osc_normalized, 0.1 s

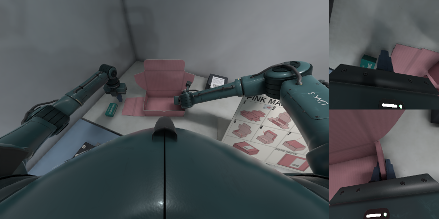R 537 -111 26, 63 -6 -78, -3 -100 6, 12. L 544 283 24, -1 5 -100, 3 -100 -5, 0. Base. Head 0 56. Camera 97 1 568, 56 0 -83, 0 -100 0

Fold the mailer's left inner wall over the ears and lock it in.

[0.000, 0.000, 0.000, 0.000, 0.000, 0.000, 0.84, 0.000, -0.001, -0.017, 0.000, 0.000, 0.000, 1.00, 0.000, 0.000, 0.000, 0.000, 0.000]
